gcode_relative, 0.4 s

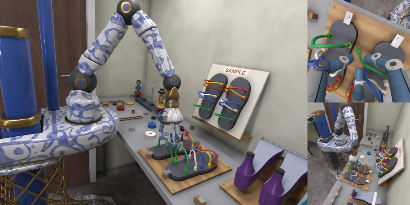R 351 -289 91, -7 -30 -95, 11 95 -30, 23, tips 0 -19 147, 17 10 146, -17 10 146. Base. Camera -50 -770 451, 50 82 -29, 86 -50 9

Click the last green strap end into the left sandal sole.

G91 G1 X-6.6 Y-3.1 Z-19.3 A9.5 B-6.5 C20.0 S16.7
M100 (thumb) 0.0 -0.3 0.0
M100 (index) -0.6 0.3 0.1
M100 (middle) -0.4 0.2 0.2
